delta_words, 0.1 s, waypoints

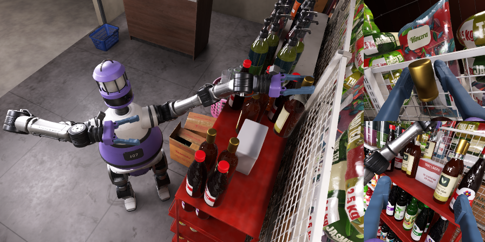R -168 740 531, 99 0 13, 13 0 -99, 100. L 422 538 573, 96 -20 -22, -22 0 -97, 32. Camera 2326, 1 79 61, 100 -1 0

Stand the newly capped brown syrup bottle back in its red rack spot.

R left 2 away 1 ccw 1 L right 1 down 6 near 4 ccw 2 close 32
